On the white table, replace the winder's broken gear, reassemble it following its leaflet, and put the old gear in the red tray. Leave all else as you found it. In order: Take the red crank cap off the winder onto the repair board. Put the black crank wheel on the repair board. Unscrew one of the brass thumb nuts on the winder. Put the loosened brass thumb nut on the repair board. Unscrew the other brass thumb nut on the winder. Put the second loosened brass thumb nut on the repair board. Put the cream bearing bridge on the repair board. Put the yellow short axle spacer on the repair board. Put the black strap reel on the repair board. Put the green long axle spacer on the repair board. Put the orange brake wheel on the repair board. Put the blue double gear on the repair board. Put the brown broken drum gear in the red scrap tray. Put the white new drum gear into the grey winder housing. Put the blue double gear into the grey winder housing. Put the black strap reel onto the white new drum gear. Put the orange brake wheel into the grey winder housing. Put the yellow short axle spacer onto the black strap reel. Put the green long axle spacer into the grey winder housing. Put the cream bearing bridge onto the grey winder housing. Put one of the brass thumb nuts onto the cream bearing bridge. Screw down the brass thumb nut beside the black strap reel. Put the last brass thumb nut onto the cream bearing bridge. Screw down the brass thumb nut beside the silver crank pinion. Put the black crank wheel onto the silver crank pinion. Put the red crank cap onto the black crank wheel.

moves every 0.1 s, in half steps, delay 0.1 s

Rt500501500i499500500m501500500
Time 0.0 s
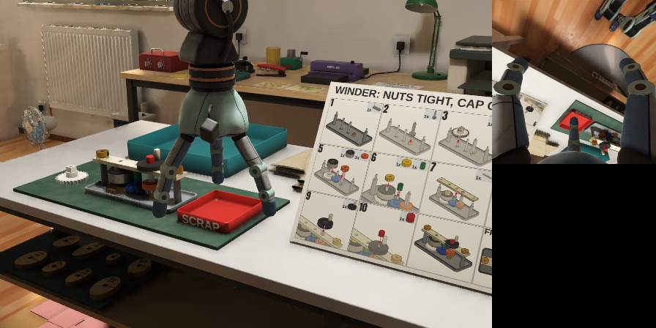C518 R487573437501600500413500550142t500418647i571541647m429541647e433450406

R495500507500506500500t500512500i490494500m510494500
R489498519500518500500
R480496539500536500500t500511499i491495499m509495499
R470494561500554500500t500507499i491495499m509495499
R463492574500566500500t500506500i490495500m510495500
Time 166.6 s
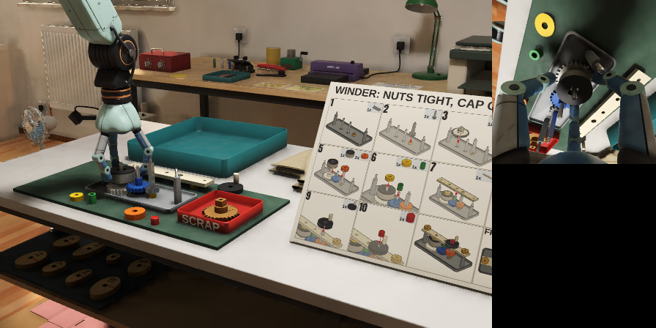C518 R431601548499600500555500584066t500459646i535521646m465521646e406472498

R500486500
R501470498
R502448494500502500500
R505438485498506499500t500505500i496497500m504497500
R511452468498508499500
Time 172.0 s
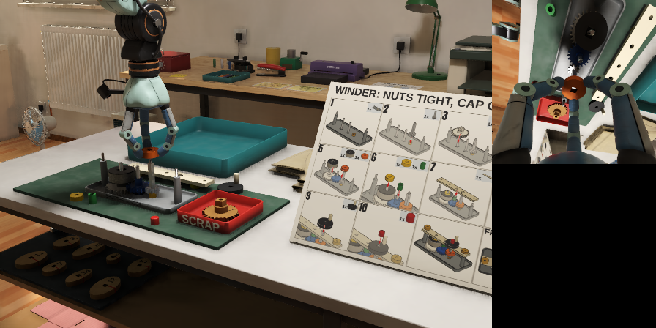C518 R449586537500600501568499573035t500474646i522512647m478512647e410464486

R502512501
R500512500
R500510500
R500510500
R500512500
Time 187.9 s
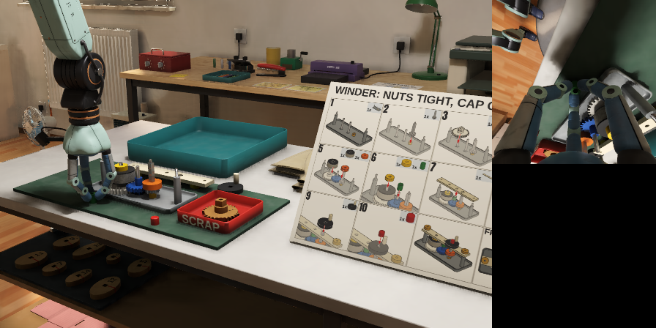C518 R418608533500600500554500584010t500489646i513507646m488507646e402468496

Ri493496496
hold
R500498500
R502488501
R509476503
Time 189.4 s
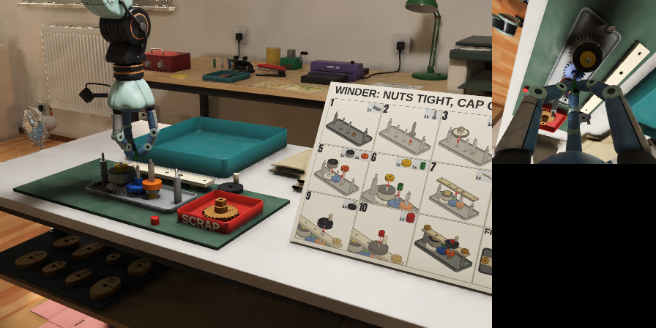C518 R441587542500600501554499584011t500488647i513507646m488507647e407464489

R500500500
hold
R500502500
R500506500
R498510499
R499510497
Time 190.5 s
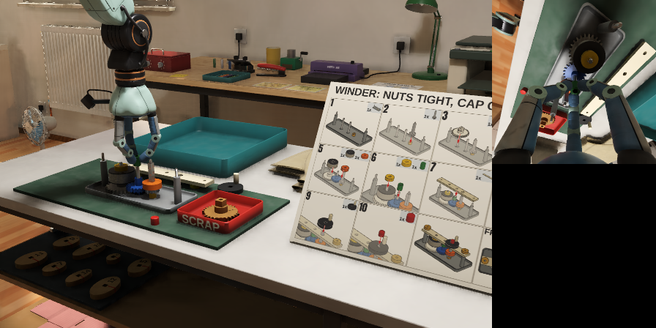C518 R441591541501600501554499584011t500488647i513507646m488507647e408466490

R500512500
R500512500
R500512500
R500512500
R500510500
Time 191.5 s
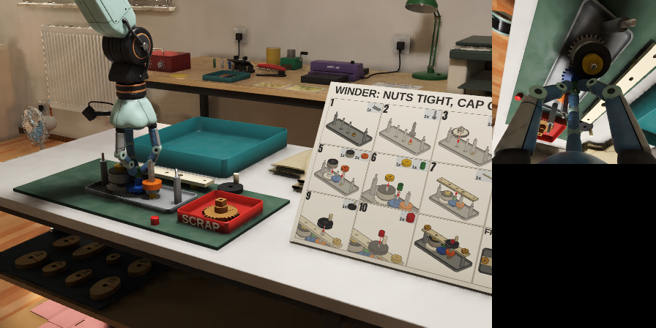C518 R441598541501600501554499584011t500488647i513507646m488507647e410469493

hold
hold
Rt500505497i494497497m507497496
Rt500502499i498499499m503499499
Rt500499500i501500500m499500500
Rt500497500i502501500m497501500
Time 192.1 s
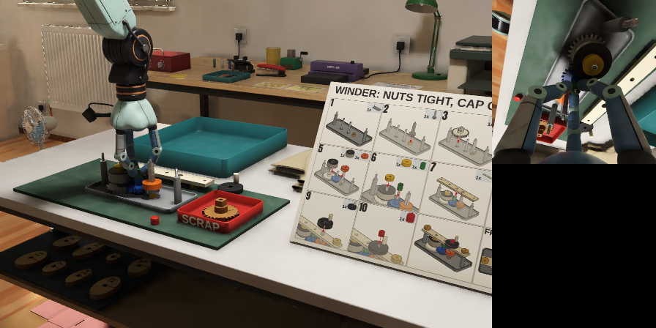C518 R441598541501600501554499584012t500488647i513508646m488507647e410469493

Rt500495500i504502500m496502500
Rt500492500i506504500m494504500
Rt500494500i504502500m496503500
Ri503502501
Ri503501501
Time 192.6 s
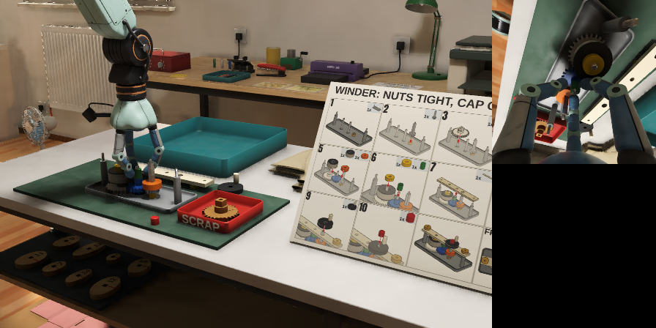C518 R441598541501600501554499584025t500480647i517510646m482510647e410469493

R500492500
R500478500i503501501m501500500
R500460500i500500501
R501450503t500495500i503502500m496502500
R508458513t500483500i513508500m485508500
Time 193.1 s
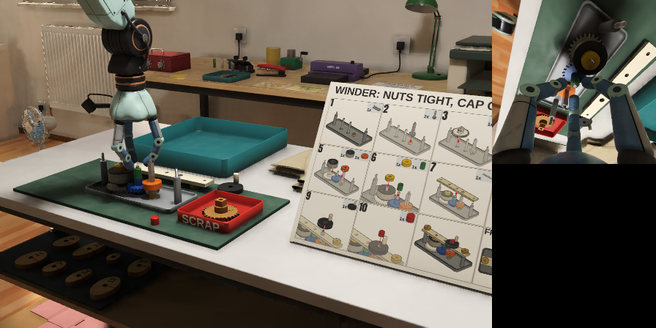C518 R441590541501600501554499584028t500478647i520511647m482511647e408465490

R515476529m485508500
R524506545
R532530558t500496500
R537548564497500501500
R538556565
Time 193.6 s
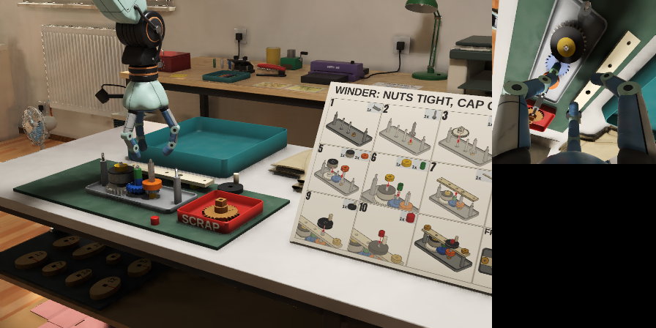C518 R448593554500600500554500584059t500462647i532519647m467519647e412475497

R533552556
R527544548
R518530532
R512520521
hold
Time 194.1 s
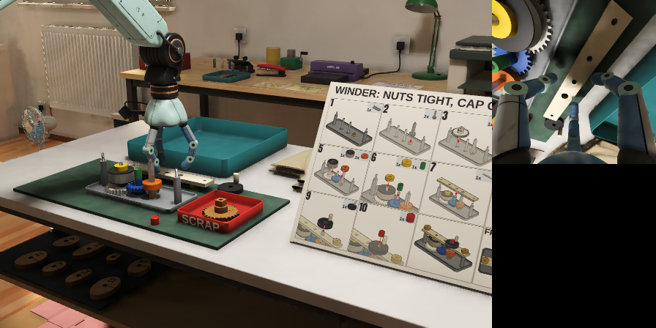C518 R454603565500600499554501584060t500462647i533519647m467519647e416491505

R501502503
hold
hold
R500512500
R500524500
R500524500
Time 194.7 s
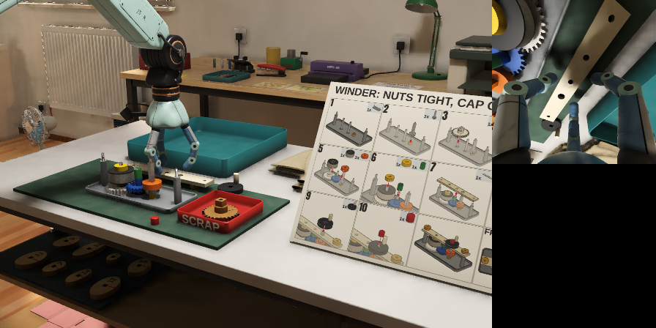C518 R455604566500600500554500584060t500462647i533519647m467519647e417492506

R502518501
R500510500
R500504500
hold
Rt500505500i495497500m505498500
hold
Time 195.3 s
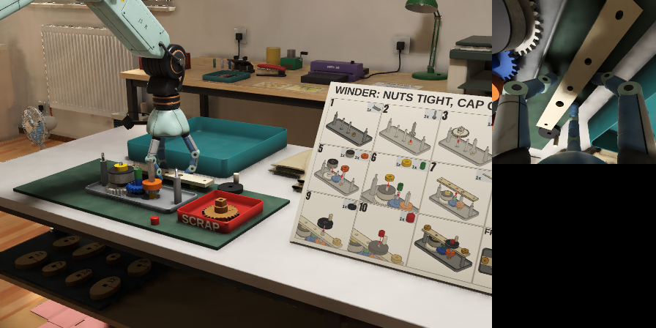C518 R455608566500600500554500584060t500462647i533519647m467519647e417494506

Rt500505500i495497500m505498500
Rt500505500i496497500m504497500
Rt500503499i497498499m503498499
Rt500506498i493496497m506496498
Rt500508497i490494496m509494497
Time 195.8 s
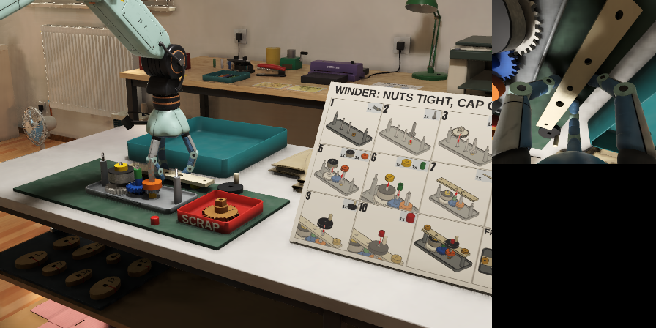C518 R455608566500600500554500584047t500468647i526516647m473516646e417494506

Ri492494497
Rt500509497
Rt500510497i497494499m503495498
Rt500509498i498494499m502494499
R500498500i498493499
R499490497
R496478492
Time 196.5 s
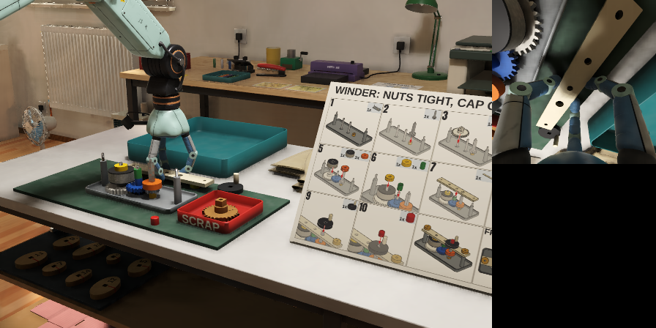C518 R455608566500600500554500584040t500469647i521514645m478515646e417494506

R488460479t500509497i499494498m501494498
R482448462t500508497i500494499m499495499
R474440448t500507498i501495500
R471442443500500500500t500509497i500494499m500494499
R474448448t500510497i499493499
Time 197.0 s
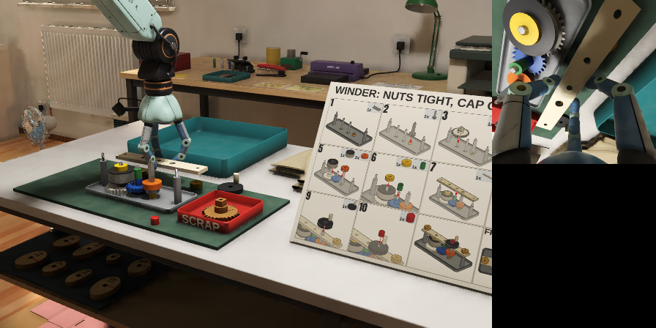C518 R451598558500600500554499584040t500468647i522514646m478514645e414481501

R479460458
R486474474m500494499
R491484484
R496492492
hold
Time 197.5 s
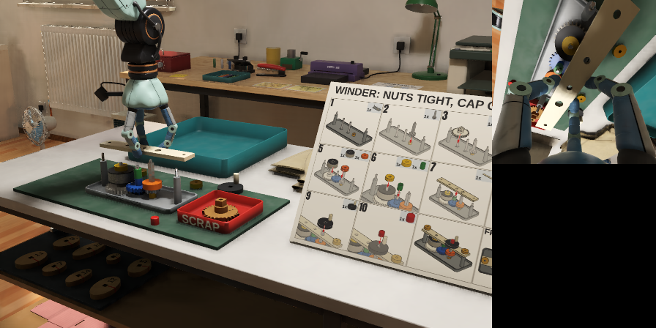C518 R446588548501600501554499584040t500468647i522513646m477514645e410469493

hold
hold
R493500489499500502500
R487500478499502504500
R485500476499502504500
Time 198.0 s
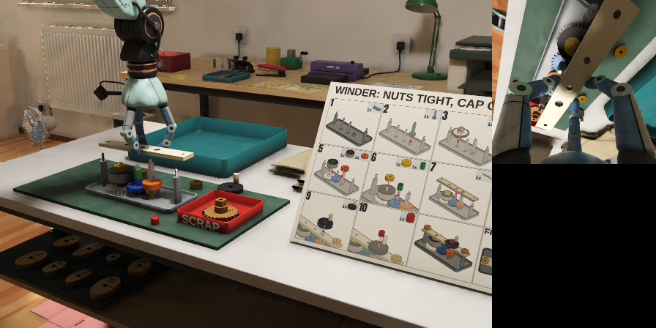C518 R445588546500600500555500584040t500468647i522513646m477514645e409468492

R490502481
R494502492499500502500
hold
hold
hold
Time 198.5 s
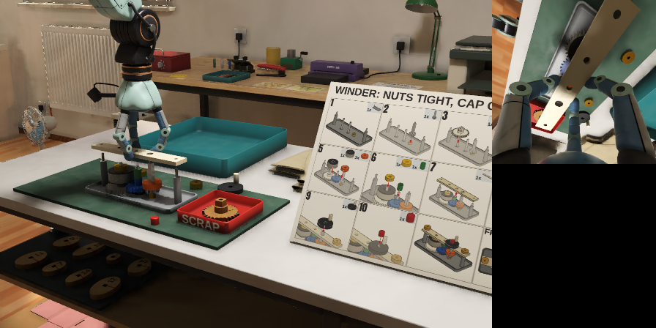C518 R443589543498600500555502583040t500468647i522513646m477514645e409467491

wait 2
R500500500
R500506500
R500510500
R500510500
R500510500
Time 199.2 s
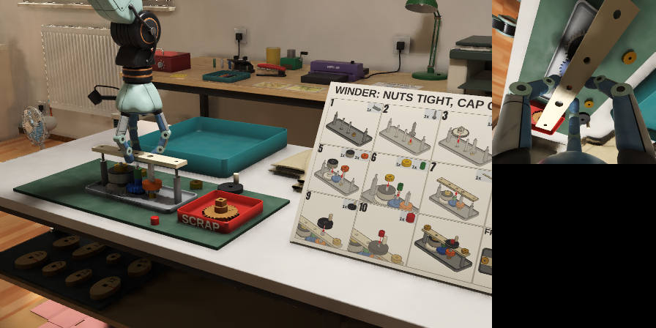C518 R443590543498600500555502583040t500468647i522513646m477514645e409468491

R501510498
R501510498
R500510500
R500510500
R500510500
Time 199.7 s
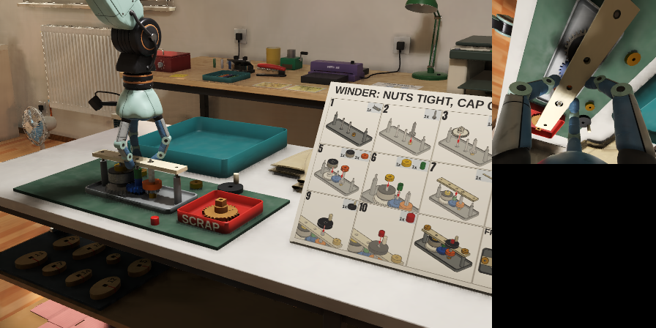C518 R443593543498600500555502583040t500468647i522513646m477514645e410469492

R500510500
R500510500
R500508500
R500506500
hold
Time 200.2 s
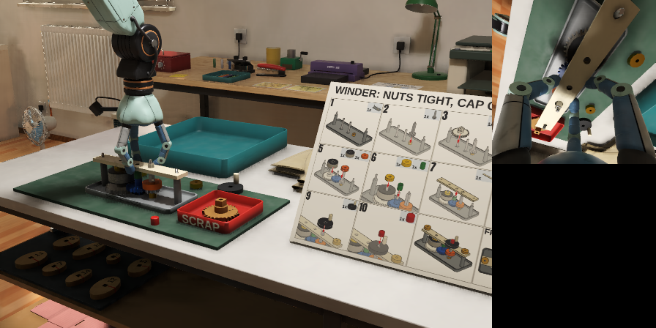C518 R443596543498600500555502583040t500468647i522513646m477514645e411471494

hold
Rt500507498i500496499m500496500
Rt500502500i500499500m500499500
Rt500498500i501501500m499501500
Rt500496500i503502500m497502500
Rt500494499i509504500m493503500
Rt500494499i511505500m490504500
Rt500498500i508504501m493503501
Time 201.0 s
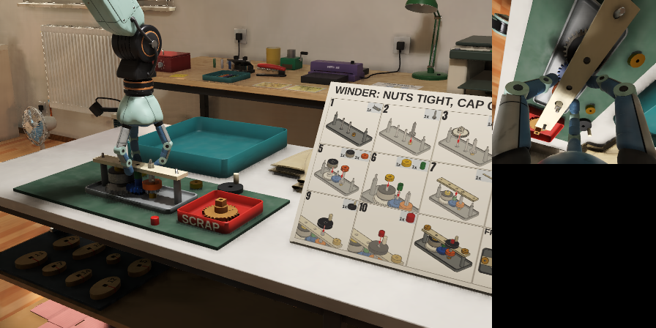C518 R443596543498600500555502583051t500463647i527516646m473516646e411471494

hold
R500496500m498501501
R500486500
R499470502502494501500
R499446504502472501500
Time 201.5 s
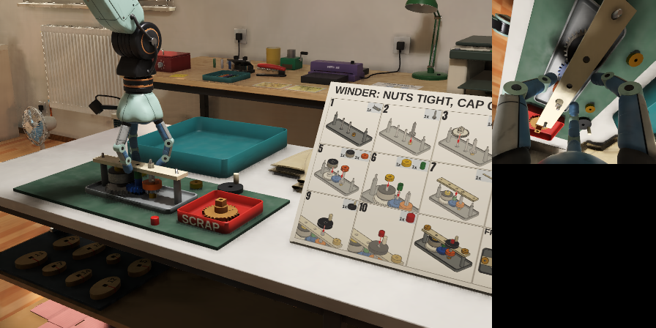C518 R443593544498600500554501584060t500462647i533519647m467519647e410469492

R497432509501452498500t500509500i493495500m507496500
R494438523501444498500t500503499i497498499m503498499
R493460538500444500500t500502500i499499500m501499500
R491488556500440500500t500505500i495497500m504497500
R488514570500432500500t500505500i496498500m504498500
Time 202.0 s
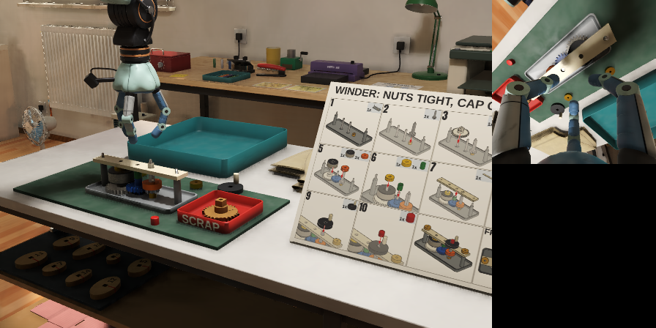C518 R442580550499600500512500599052t500466647i530517646m471517646e406465490

R484538579503422499500t500505500i496497500m504498500
R484556579503416499500t500501500i499499500
R485568573503414499500t500505498i494497498m505497498
R487572561503418499500t500501500i499500500m501500500
R492570542503426499500t500505498i494497498m505497498
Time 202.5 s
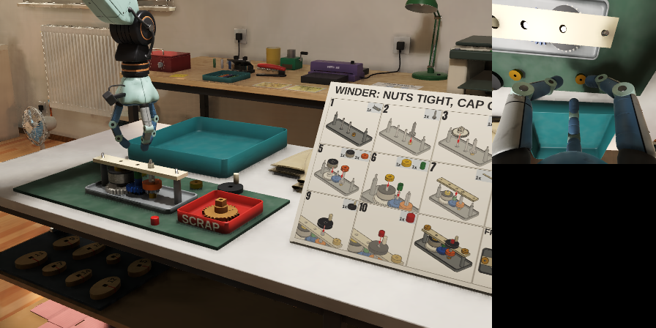C518 R438593570499600499441500580038t500473646i523514646m476514646e407480504

R496560524503442499500t500499501i501500501m499501501
R499544510502460501500t500501500i498498500m502499500
R499526504502476501500t500498501i502501501m498501501
R500512500m500500501
R500504500501498498500
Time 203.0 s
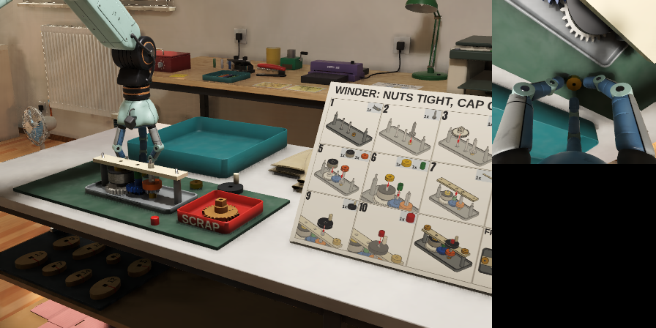C518 R437605575499600500413500550037t500474646i523513646m477514646e408492510

hold
hold
R500508500
R500518500
R502520501
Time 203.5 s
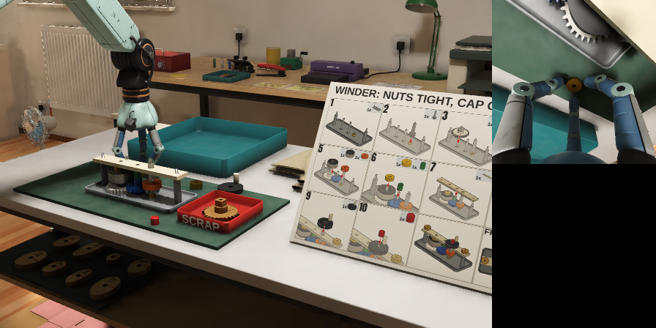C518 R437607575500600500413500550037t500473646i523513646m477513647e408493511

R502516501
R500510500
hold
hold
Rt500504500i496498500m505497500
hold
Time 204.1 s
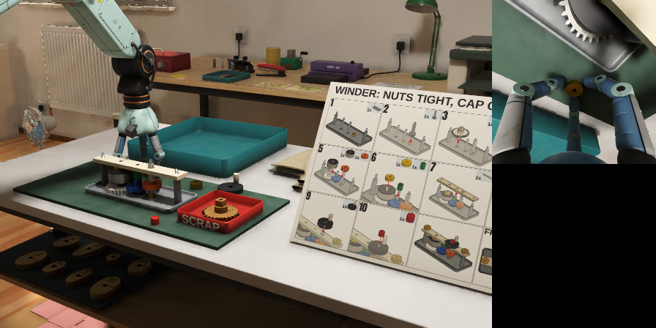C518 R437610575500600500413500550037t500473646i523513646m477513647e408494512

Rt500504500i496498500
Rt500504500i496498500m505497500
Rt500504500i496498500m505497500
Rt500504500i496498500m505497500
Rt500500501i499500500m502499499
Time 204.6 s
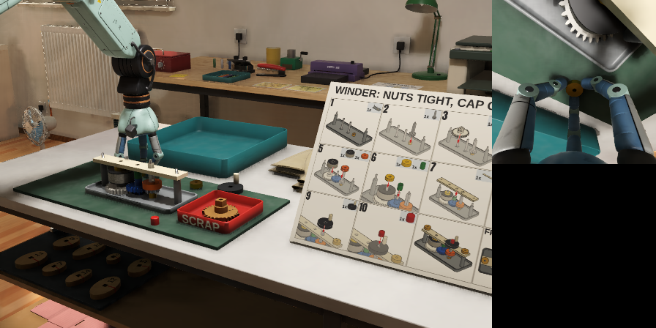C518 R437609575500600500413500550025t500479646i518511647m483510647e408494512

Rt500503498i495497497m506496496
Rt500507497i490494495m511494494
Rt500510495i487493493m514492492
Rm513493494
Rt500506497i492496496m509496496
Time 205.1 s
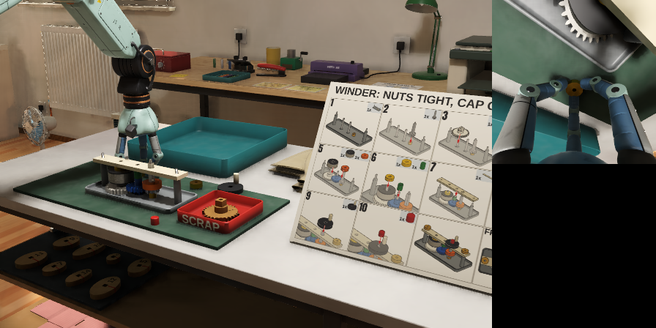C518 R437610575500600500413500550022t500480646i517510646m485509646e408494512

hold
Rt500505498
hold
R500498500
R500488500500494500500
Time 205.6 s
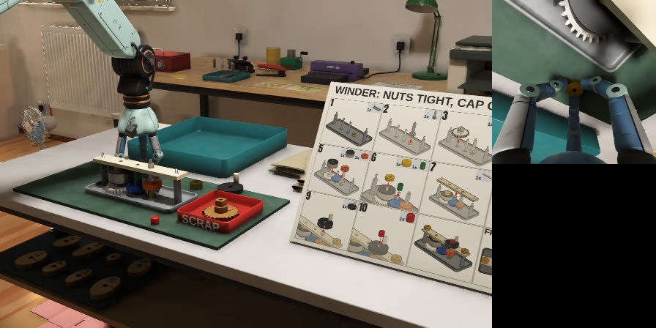C518 R437610575500600500413500550022t500480646i517510646m485509646e408494512

R497476497500482500500
R490458488500456500500
R479444476500430500500
R467440463500410500500
R459442454500402500500t500507497i490494495m511495495
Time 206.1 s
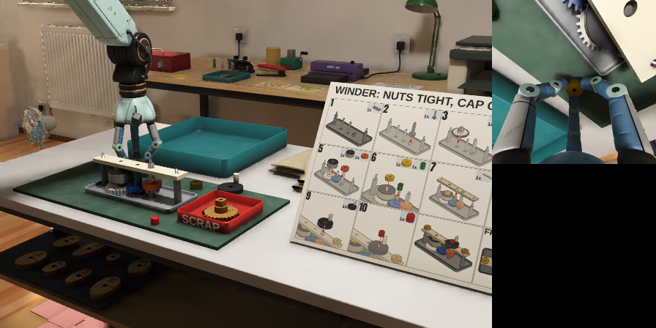C518 R434599571501600501401500512022t500480646i517510646m485509646e405482506

R455446448500400500500t500508497i489493495m512494495
R455450448500402500500t500509496i488493494m512494494
R461460454498416499500
R469468463498430499500
R477478475498452499500
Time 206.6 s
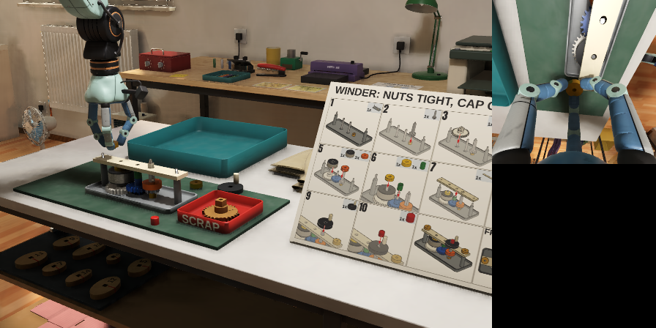C518 R423587559501600501421502438022t500481646i517509646m485509646e399468497

R486486485499472502500
R494494494499488502500t500507497i489495495m510495495
Rt500505498i491496496m508496496
hold
hold
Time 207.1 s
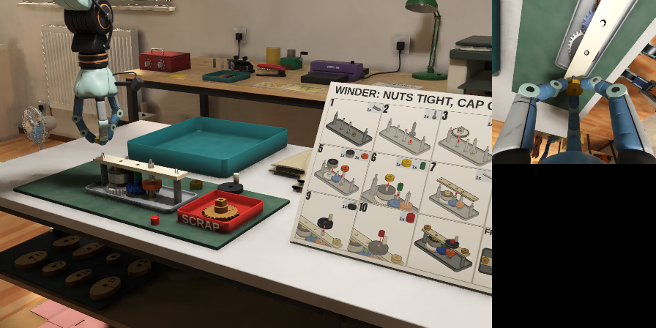C518 R420584555501600501440501420022t500481646i517510646m485509647e397464494

R500502500m509496496
R500506500
R499510502
R499512502
R499512502
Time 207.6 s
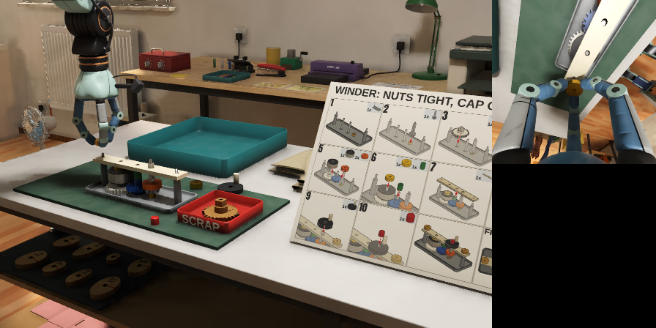C518 R420586556500600501439501420022t500481646i517510646m484509647e397465495

R502512501
R501512503498500499500
R499510502
R500510500
R500512500
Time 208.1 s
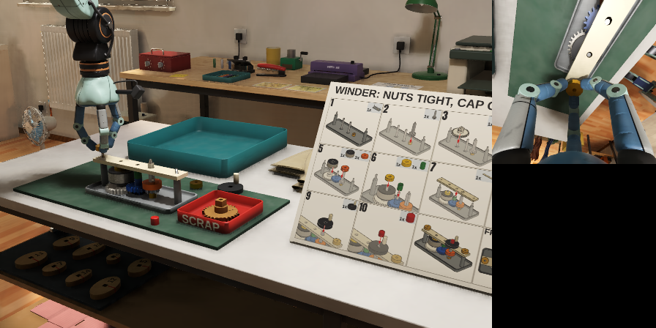C518 R420589556501600500439500421022t500481646i517510646m484509647e398466497

R500512500
R500510500
R500506500
hold
R500502500
hold
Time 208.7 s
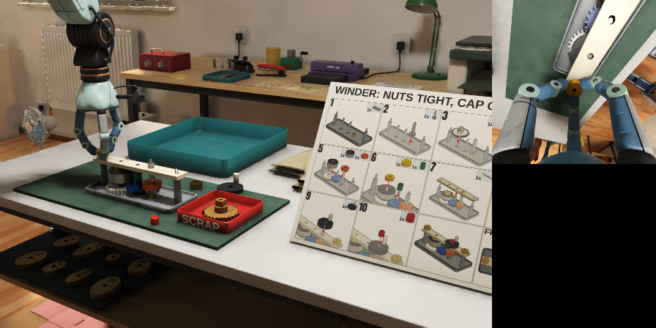C518 R420591556501600500439500420022t500481646i517510646m485509647e398468498

Rt500506498i491494496m510497496
R500502500500516500500t500508497i490494495m512496495
R500502500500542500500i488493494m513495494
R500502500500572500500t500509496
R500502500500600500500m512493494
R500502500500616500500i487495494m511493494
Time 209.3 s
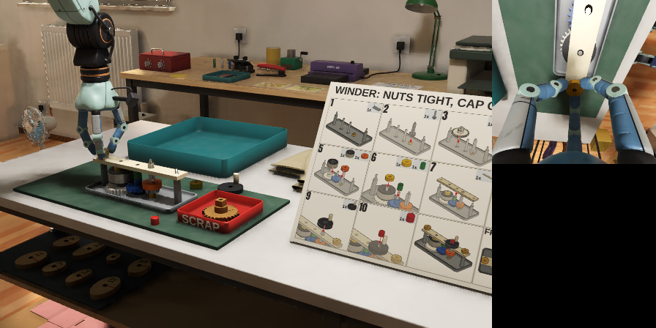C518 R420591556501600500414501449022t500481646i518509646m486510646e398468498

R499502497500620500500
R499502497500618500500
R498500499500618500500
R498500499500618500500
R498502499500620500500
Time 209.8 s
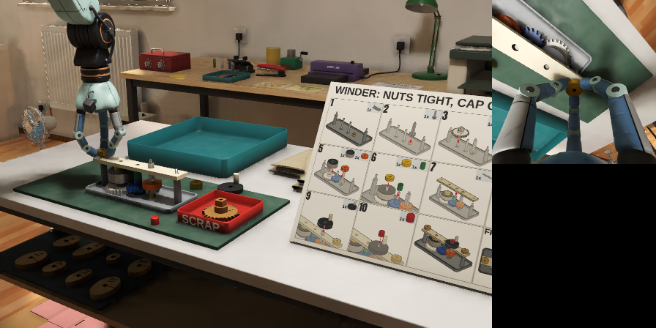C518 R420591556501600500417500555022t500480646i517509646m485509646e398468498

R498502499500618500500
R498500499499618502500
R497500501499618502500
R497502501500618500500
R497500501500618500500
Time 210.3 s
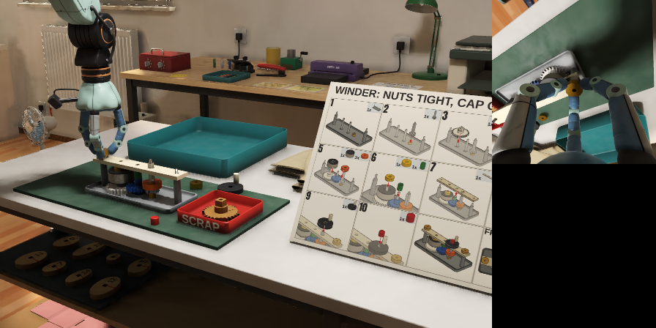C518 R420591556500600500513500599022t500481646i517509646m485509646e398468498

R497500501500618500500
R497500501500620500500
R497500501500618500500
R499500504500618500500
R499500504500620500500
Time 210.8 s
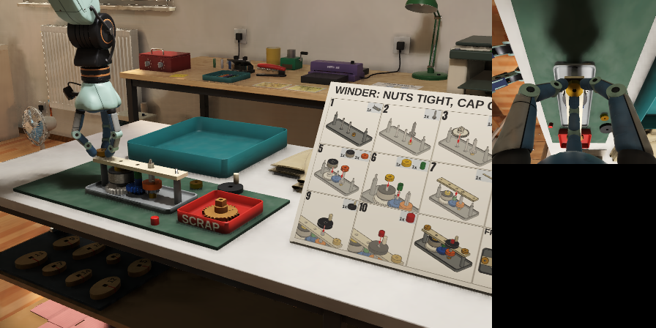C518 R420591555500600500594500534022t500481646i517509646m484509647e398468498

R499500502501618498500
R499500502501620498500i488495495m513493494
R499500502500620500500
R499500502500618500500
R499500502500618500500
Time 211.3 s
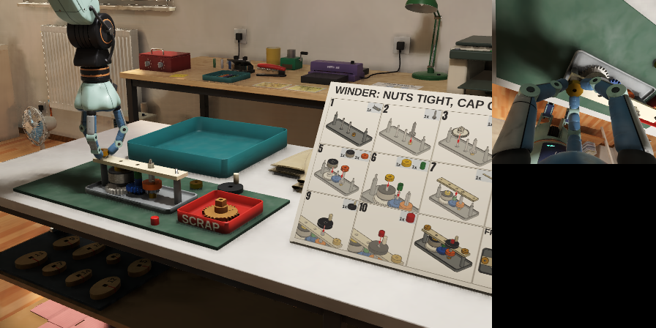C518 R420591556500600500572500430022t500481646i517510646m485510647e398468498

R499500502501618498500
R500500500501600498500
R500500500500576500500t500507497i488495495m511493494
R500500500500544500500t500503499i495498498m505497498
R500500500500518500500t500499500i500501500m499500500
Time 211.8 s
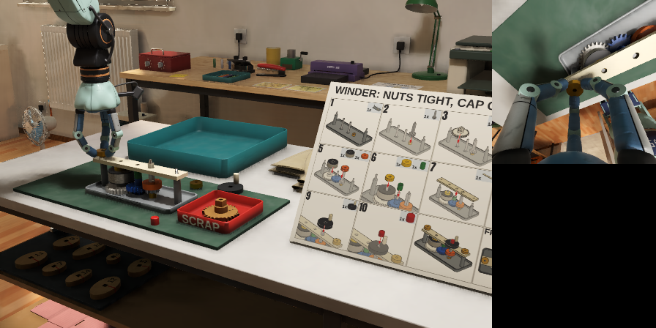C518 R420591556500600500491500400022t500481646i517510646m485509647e398468498

Rt500498500i502501500m498502500
Rt500496500i503502500m496502500
Ri503502500m497502500
Rt500498500
Rt500499500m497502500
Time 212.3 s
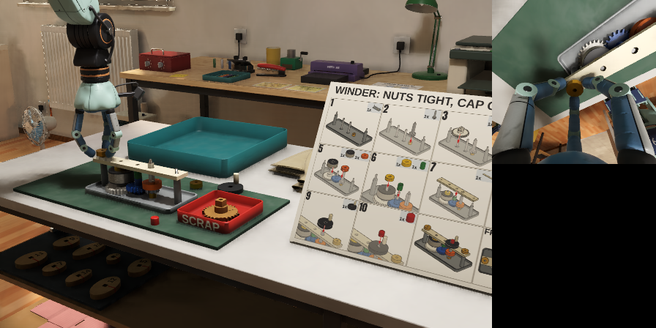C518 R420591556500600500488500401031t500477646i521512646m481512647e398468498

Rt500498500m497501500
R500500500500482500500
R500500500500458500500
R500500500500428500500
R500500500500400500500t500500501
R500500500500388500500
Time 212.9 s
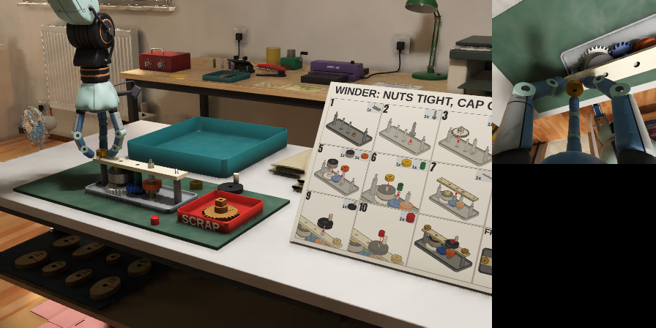C518 R420591556500600500528500404035t500475646i522513646m478513647e398468498

R500500500500384500500
R500500500499380502500
R500500500499380502500
R502500501500382500500
R500500500500380500500
